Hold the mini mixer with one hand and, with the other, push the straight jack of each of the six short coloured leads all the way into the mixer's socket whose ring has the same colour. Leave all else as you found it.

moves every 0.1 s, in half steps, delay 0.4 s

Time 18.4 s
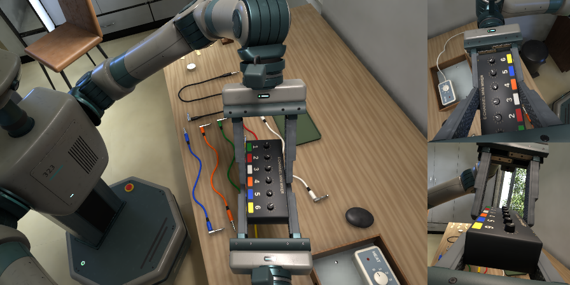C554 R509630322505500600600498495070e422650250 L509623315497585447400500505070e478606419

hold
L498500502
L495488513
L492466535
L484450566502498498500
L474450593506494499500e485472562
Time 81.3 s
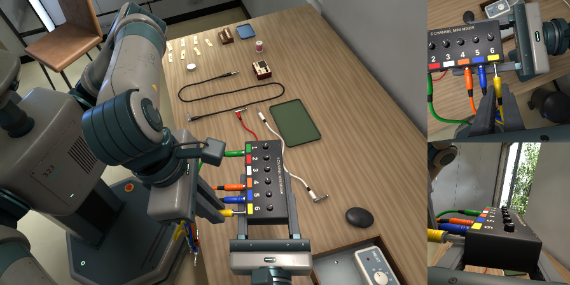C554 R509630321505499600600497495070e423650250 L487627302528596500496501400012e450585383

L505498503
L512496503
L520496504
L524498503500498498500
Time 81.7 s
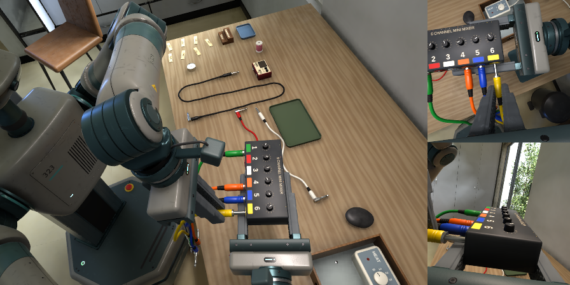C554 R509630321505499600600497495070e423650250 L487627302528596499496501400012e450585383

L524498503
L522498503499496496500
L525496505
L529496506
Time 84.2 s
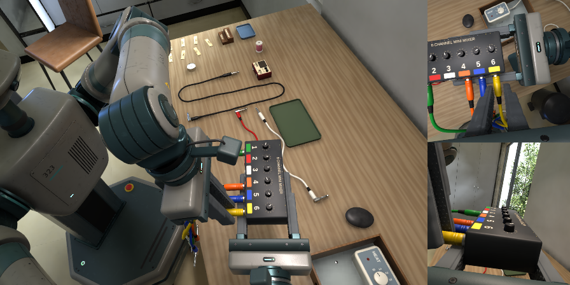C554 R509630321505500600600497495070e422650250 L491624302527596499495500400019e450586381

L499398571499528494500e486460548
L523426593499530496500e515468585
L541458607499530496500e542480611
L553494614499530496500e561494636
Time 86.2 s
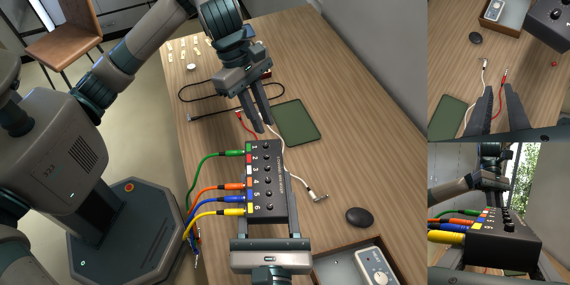C554 R509630322505499600600497495070e422650250 L514648361527591469424500435022e473608461

L507628467495530497500
L504626462494528499500
L504620462496528499500
L505606466496524499500
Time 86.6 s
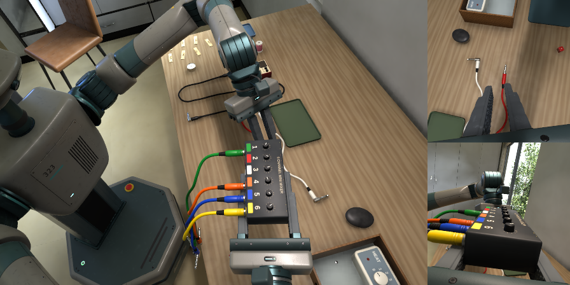C554 R509630322505499600600497495070e423650250 L517672359522590462413500451022e477622465

L504588472496518499500e518548483
L501554484e511530488
L500524492498504498500
hold
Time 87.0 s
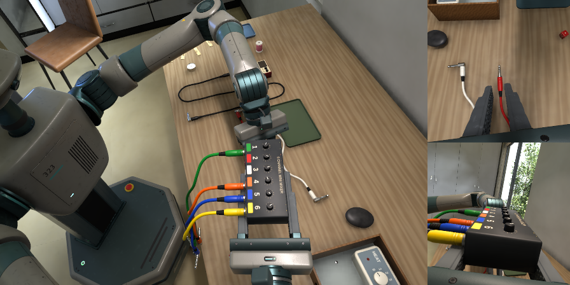C554 R509630322505499600600497495070e422650250 L518694353515589457406500466022e482634463

hold
hold
hold
hold
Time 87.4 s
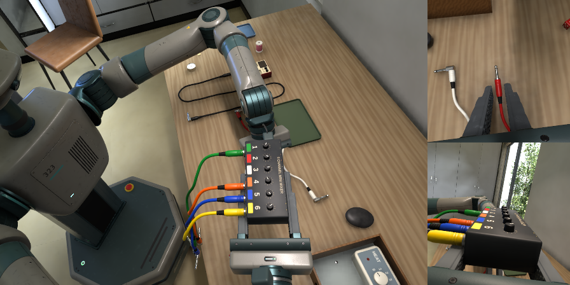C554 R509630322505499600600497495070e422650250 L519701350514588455404500471022e483638462

L496496499
L497496497
L497496497
L497496497
hold
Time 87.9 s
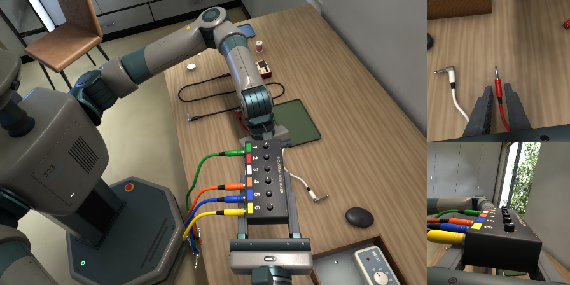C554 R509630322505499600600497495070e422650250 L519701350514588455404500470022e483638462

hold
L500510498
L503522497
L503532497
L501530496
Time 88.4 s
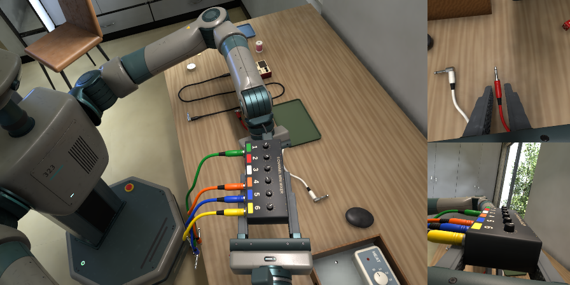C554 R509630322505499600600497495070e423650250 L519701350514588455404500470022e484638461

L498528498
L498522500
hold
hold
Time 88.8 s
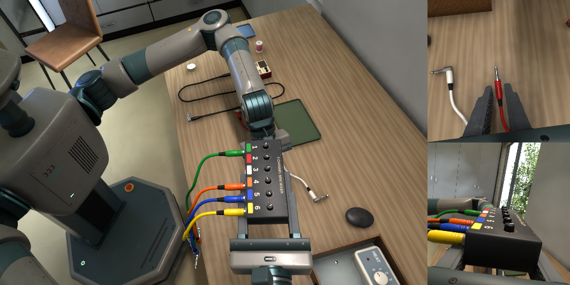C554 R509630322505499600600497495070e423650250 L520706349514588455404500470022e484640461

L498500500
L498500500500500500479
hold
hold
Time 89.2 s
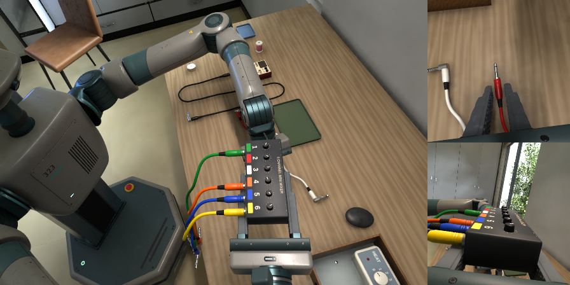C554 R509630322505499600600497495070e422650250 L520709349514588455404500470022e485642461

hold
hold
hold
L494466511
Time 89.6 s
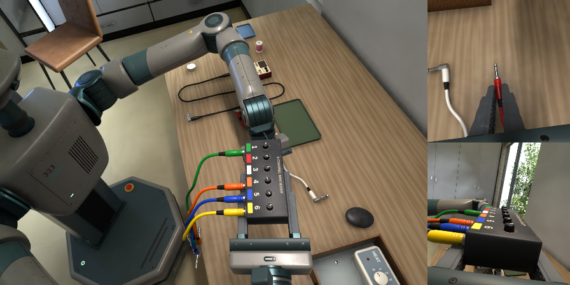C554 R509630322505499600600497495070e423650250 L520709349514588455404500470012e485642461

L491432523e488466516
L489394532500498500500
L486380538500494500500
L485374540500484500500
L489374543500474500500
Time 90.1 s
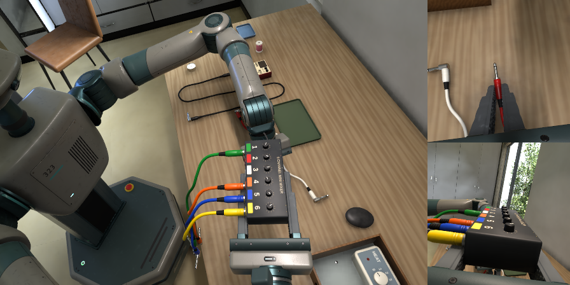C554 R509631322505499600600497495070e423650250 L519706350514588455404500470012e484640462

L489372541500466500500e472434518
L489374541500464500500e470432514
L489374543500462500500e469432510
L489374543500462500500e470436506
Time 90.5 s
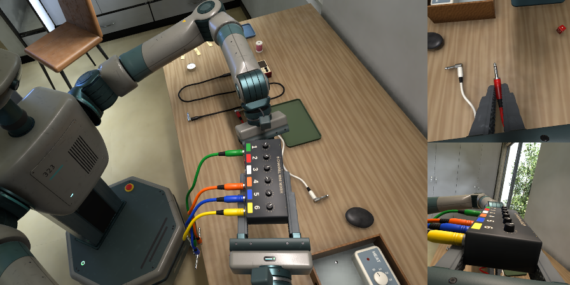C554 R509630322505499600600497495070e422650250 L518686357517588456406500465012e479631468

L487372540502462500500
L483372533502464500500
L475372521502464498500
L469372512500462498500e470422469
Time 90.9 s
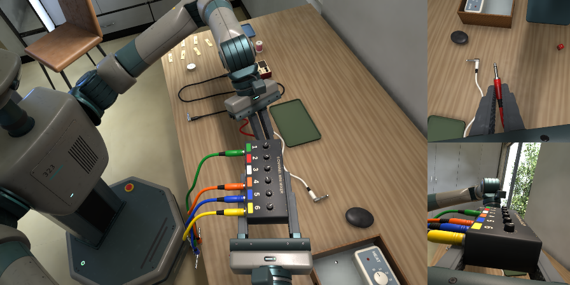C554 R509630322505499600600497495070e423650250 L516661365527588461418500443012e473619472

L459378493500462498500e467414454
L448384477500462500500e466410440
L438398454500462498500
L432414436500462498500
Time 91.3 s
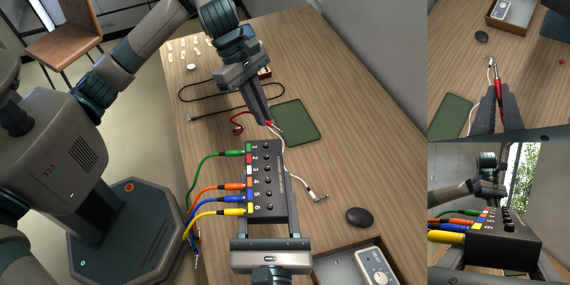C554 R509630322505499600600497495070e423650250 L513642370534588467431500428012e468606469

L427434421500462498500
L425450410500464500500e465424386
L424464404500464500500e461430377
L425474400500464500500e456438372
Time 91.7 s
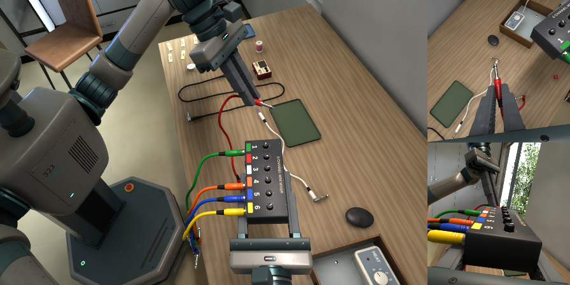C554 R509630322505499600600497495070e423650250 L505622365542588476450500413012e461590458

L428486397498464498500e455450366
L434498396498464498500e457462364
L449524405498470498500e471482377
L470550422498476500500e489500399
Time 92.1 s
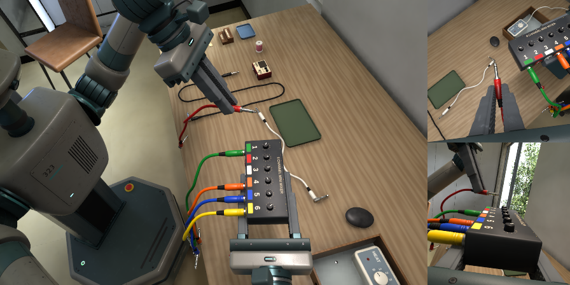C554 R509630322505499600600497495070e423650250 L492614349546588487471501404012e454577437

L496568452e513516439
L515570479e526524473
L517550497e526520493
Le515512497
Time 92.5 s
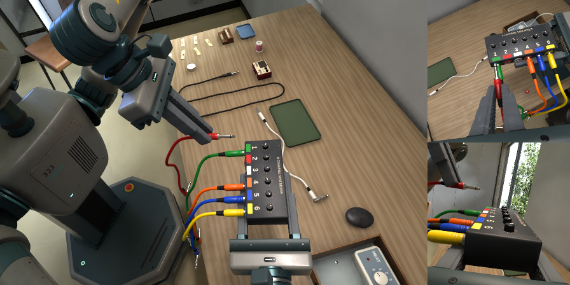C554 R509630321505499600600497495070e423650250 L482615331549587497491501400012e448572416

L499504504500500500500
hold
hold
hold
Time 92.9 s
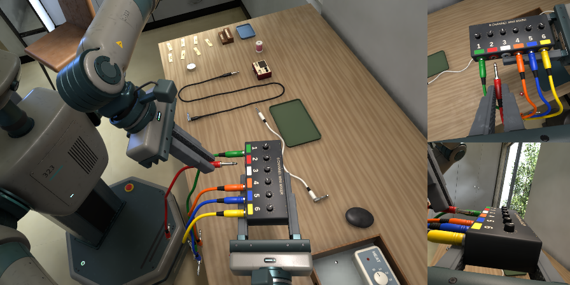C554 R509631321505499600600497495070e423650250 L484626327549587498495500400012e451575413

hold
hold
hold
L499498504
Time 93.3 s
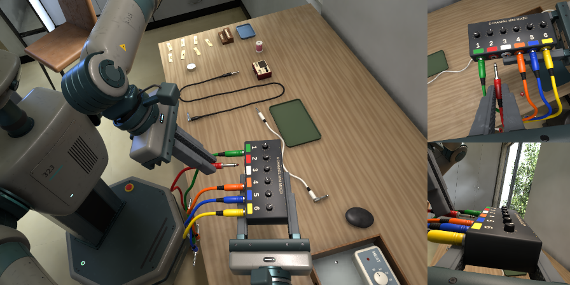C554 R509630321505499600600497495070e422650250 L484627327549587498496501400012e451575413

hold
hold
hold
hold
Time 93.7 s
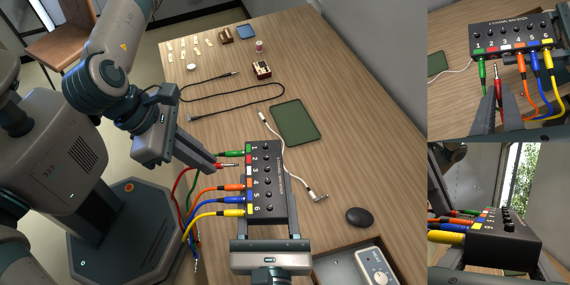C554 R509630321505499600600497495070e423650250 L484627327549587498496501400012e451575413

hold
hold
hold
hold
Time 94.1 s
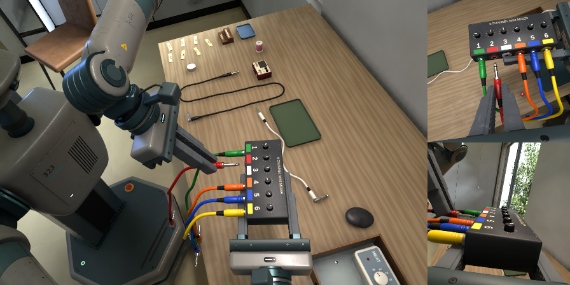C554 R509630321505499600600497495070e423650250 L484627327549587498496501400012e451575413

hold
hold
hold
hold
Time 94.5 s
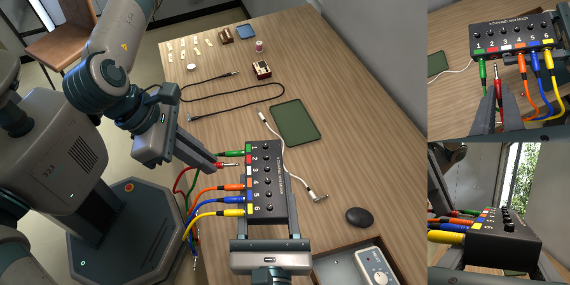C554 R509630321505499600600497495070e423650250 L484627327549587498496501400012e451575413

hold
hold
hold
hold
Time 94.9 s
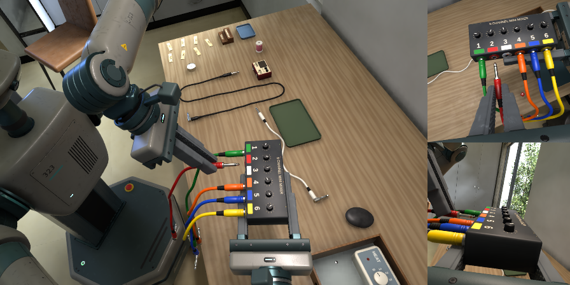C554 R509630321505499600600497495070e423650250 L484627327549587498496501400012e451575413

hold
hold
hold
hold
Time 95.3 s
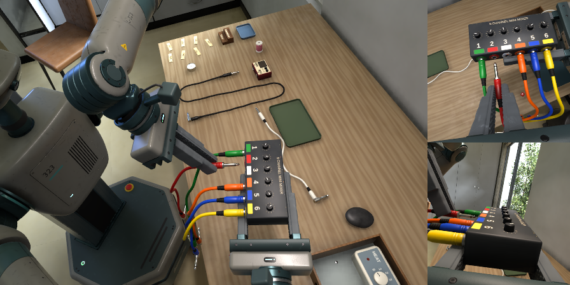C554 R509630321505499600600497495070e423650250 L484627327549587498496501400012e451575413

hold
hold
hold
hold
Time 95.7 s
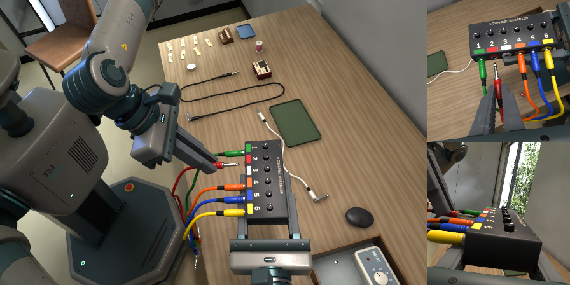C554 R509630321505499600600497495070e423650250 L484627327549587498496501400012e451575413

hold
hold
hold
hold
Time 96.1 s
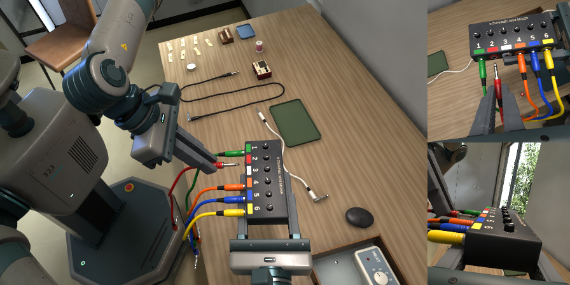C554 R509630321505499600600497495070e423650250 L484627327549587498496501400012e451575413

hold
hold
hold
hold
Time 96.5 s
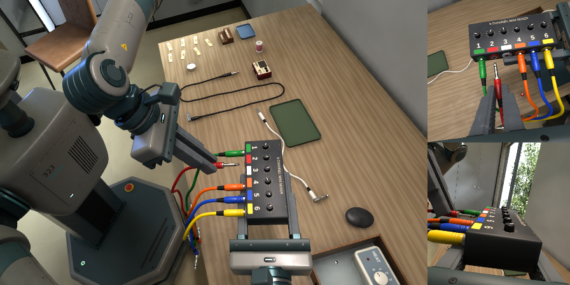C554 R509630321505499600600497495070e423650250 L484627327549587498496501400012e451575413

hold
hold
hold
hold
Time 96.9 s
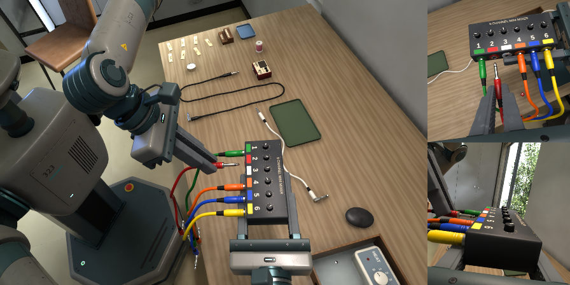C554 R509630321505499600600497495070e423650250 L484627327549587498496501400012e451575413

hold
hold
hold
hold
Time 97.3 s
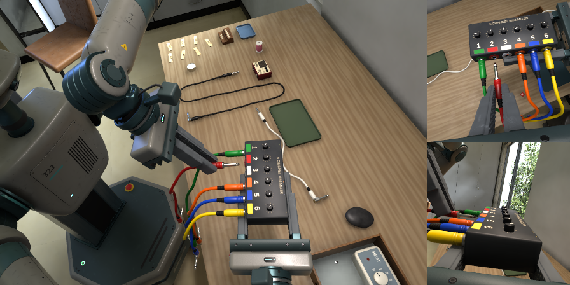C554 R509630321505499600600497495070e423650250 L484627327549587498496501400012e451575413

hold
hold
hold
L504496501
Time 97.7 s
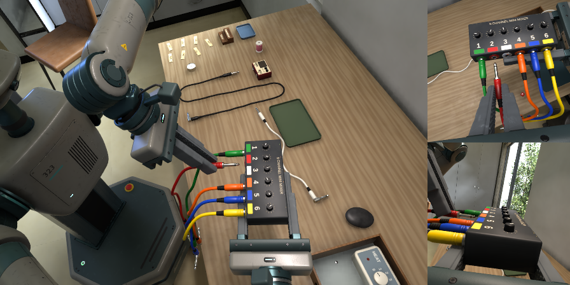C554 R509630321505499600600497495070e423650250 L484627327549587498496501400012e451575413

L510496502
L516496501
L516498501
L516496501
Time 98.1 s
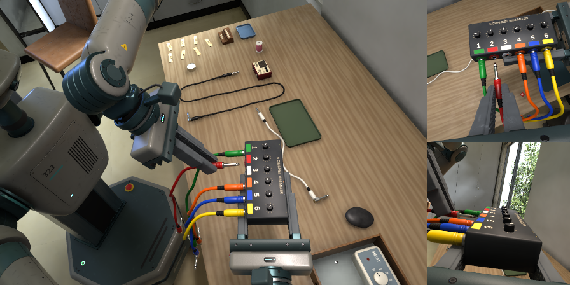C554 R509630321505499600600497495070e423650250 L484627327549587498496501400012e451575413

L516496501
L512496503
hold
hold
